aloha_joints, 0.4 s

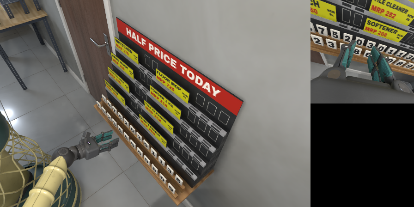R joints 78 34 72 125 -8 44 89, 638 145 124, 61 72 -35, 76 -65 0, 44. Torso joints 655. Base. Camera 938 -359 989, -11 66 -74, 99 17 -1
[1.355, 0.591, 1.253, 2.176, -0.148, 0.768, 1.558, 0.39, 0.655, 0.000, 0.000, 0.000]

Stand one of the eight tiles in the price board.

[1.305, 0.488, 1.264, 2.054, -0.173, 0.759, 1.572, 0.39, 0.655, 0.000, 0.000, 0.000]
